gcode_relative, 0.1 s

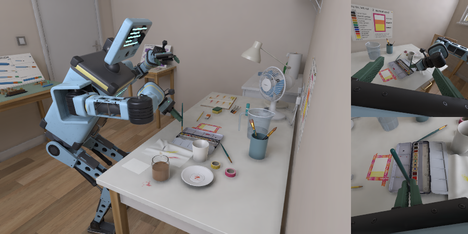R 526 -54 99, 72 -6 -69, -9 -100 0, 6. L 418 236 342, 48 -86 -19, -88 -48 -6, 110. Base. Camera 674 -1133 573, -14 91 -39, 99 15 -1

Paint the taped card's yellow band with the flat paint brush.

T1 G91 G1 X0.0 Y0.0 Z0.0 A0.0 B0.0 C0.0 S0.0
